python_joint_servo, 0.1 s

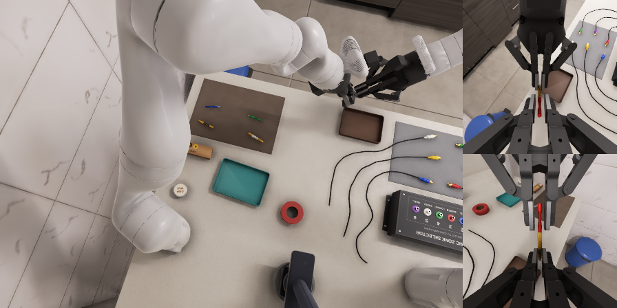R joints -13 55 -25 84 -32 66 130, 509 -92 137, -31 74 -60, 90 43 6, 6. L joints 27 27 -6 114 -68 16 -85, 482 -40 177, 30 -53 -79, -89 -45 -4, 14. Camera 27 162 903, 30 6 -95, 20 -98 0
right.servo_j([-0.228, 0.951, -0.444, 1.473, -0.564, 1.158, 2.275])
right.gripper.move(0.006)
left.servo_j([0.479, 0.465, -0.103, 1.984, -1.182, 0.271, -1.488])
left.gripper.move(0.014)

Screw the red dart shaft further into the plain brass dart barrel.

right.gripper.move(0.000)
left.servo_j([0.524, 0.463, -0.040, 1.984, -1.217, 0.299, -1.710])
